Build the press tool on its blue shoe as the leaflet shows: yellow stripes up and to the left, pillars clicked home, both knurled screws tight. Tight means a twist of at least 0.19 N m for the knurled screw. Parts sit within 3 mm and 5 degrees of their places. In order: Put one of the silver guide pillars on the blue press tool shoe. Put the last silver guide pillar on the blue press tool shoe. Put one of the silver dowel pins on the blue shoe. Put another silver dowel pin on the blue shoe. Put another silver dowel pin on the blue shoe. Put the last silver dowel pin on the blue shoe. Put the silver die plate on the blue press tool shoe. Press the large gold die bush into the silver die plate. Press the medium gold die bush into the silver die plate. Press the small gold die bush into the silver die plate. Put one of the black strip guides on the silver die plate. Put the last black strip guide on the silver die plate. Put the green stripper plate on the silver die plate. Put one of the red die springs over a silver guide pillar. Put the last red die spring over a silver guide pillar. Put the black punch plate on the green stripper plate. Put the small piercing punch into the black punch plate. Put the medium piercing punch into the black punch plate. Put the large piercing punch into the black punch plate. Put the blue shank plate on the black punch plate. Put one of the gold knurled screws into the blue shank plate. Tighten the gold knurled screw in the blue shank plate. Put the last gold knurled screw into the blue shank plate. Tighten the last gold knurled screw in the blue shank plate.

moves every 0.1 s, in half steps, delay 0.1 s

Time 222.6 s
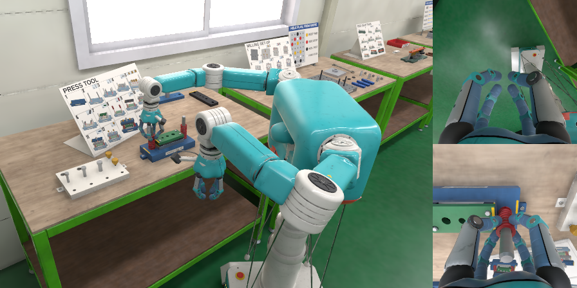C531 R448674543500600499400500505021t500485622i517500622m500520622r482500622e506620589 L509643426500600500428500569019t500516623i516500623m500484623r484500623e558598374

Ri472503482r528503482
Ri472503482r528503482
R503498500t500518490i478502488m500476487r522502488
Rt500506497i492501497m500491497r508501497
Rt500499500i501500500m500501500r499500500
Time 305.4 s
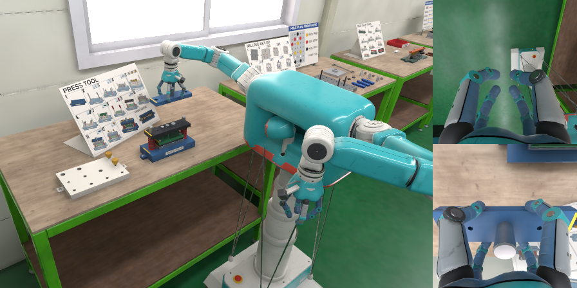C531 R460654602501600500400501507074t500453623i548500623m500541623r459500623e510619652 L568644411499600499401500511026t500520623i519500623m500481623r481500623e639598397

R507478394i455502484r542502481
R507476394496498501500i455502484r542502481
R507476394i455502484r542502481
R508476396498498501500i455502484r542502481
R508478403i455502484m499458481r542502481
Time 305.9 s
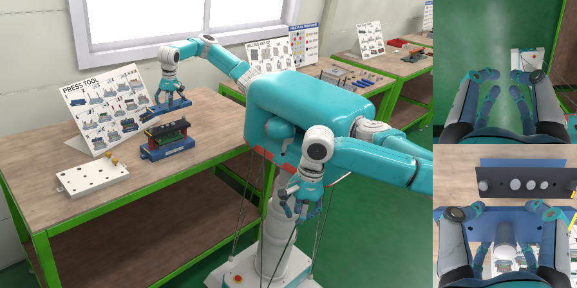C531 R462651571501600500400501505074t500453623i548500623m500541623r459500623e493599635 L568644411499600499401499511026t500520623i519500623m500481623r481500623e639598397

R507486420i455502484m499458482r542502481
R504496442i455502484m499458482r542502481
R501508470i455502484m499458481r542502481
R499514490i455502484m499458482r542502481
R500506500i455502484m499458482r542502482
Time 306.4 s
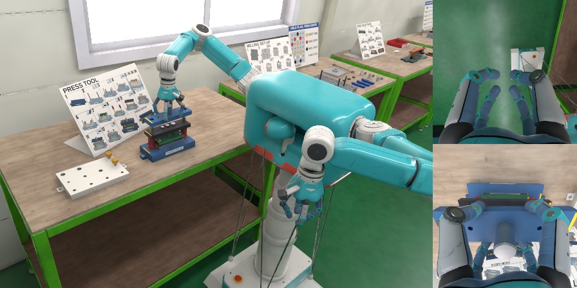C531 R463655557501600500400501505074t500453623i548500623m500541623r459500623e488589624 L568644411499600499401499511026t500520623i519500623m500481623r481500623e639598397

Ri455502484m499458482r542502482
hold
R500486500
hold
R499490504
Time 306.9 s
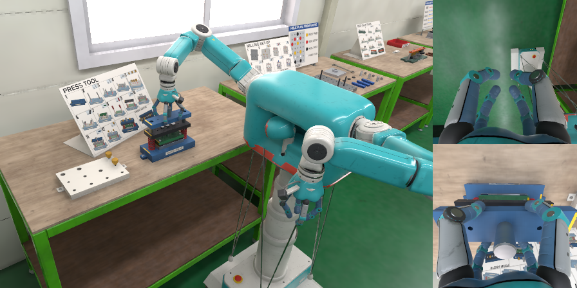C531 R462655557501600499400501506074t500453623i548500623m500541623r459500623e488590624 L568644411499600499401499511026t500520623i519500623m500481623r481500623e639598397

R499492509498502501500
R499496511
R501498508499502503500
R501498504
R503496501
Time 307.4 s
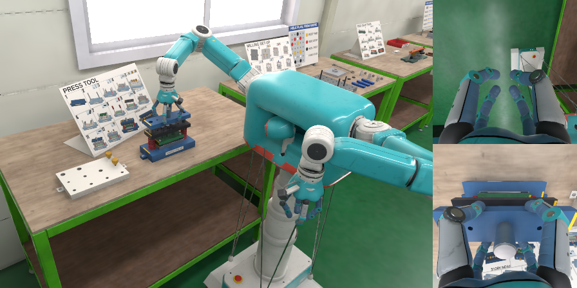C531 R462657559500600498400500507074t500453623i548500623m500541623r459500623e488591626 L568644411499600499401500511026t500520623i519500623m500481623r481500623e639598397

R502494499
hold
hold
R503486501
R503488501
R502498499
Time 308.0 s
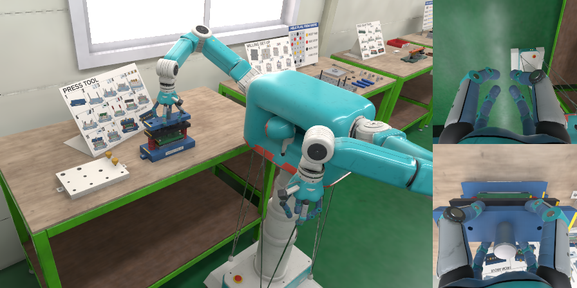C531 R462659559500600498400500507074t500453623i548500623m500540623r459500623e488591626 L568644411499600499401500511026t500520623i519500623m500481623r481500623e639598397

R503510501
R503516501
R503514501
R502502499
R503492501
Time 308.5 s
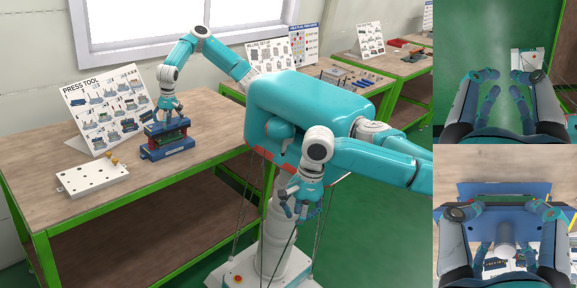C531 R462664559500600498400500507074t500453623i548500623m500541623r459500623e487591624 L568644411499600499401500511026t500520623i519500623m500481623r481500623e639598397

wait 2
R503496501t500516498i475500496m500477494r523500494
Rt500499500i500500501m500499500r501500500
R503496501t500499500i501500500m500501500r499500500
Rt500498500i502500500m500502500r498500500
Rt500497500i503500500m500503500r497500500
Rt500494500i506500500m500510500r490500500
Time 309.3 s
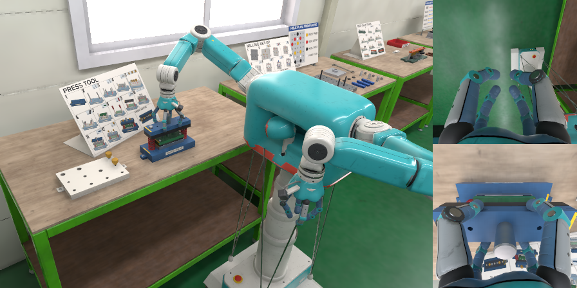C531 R462664559500600498400500507082t500449623i551500624m500544623r455500623e487591624 L569644411499600499401499511026t500520623i519500623m500481623r481500623e639598397

Rt500494500i507500500m500511500r489500500
R503498501499500498500t500497500i504500499
Rt500501500i499500499m500503500r497500500
Ri497500500
R501492502t500502500i497500500r501500500
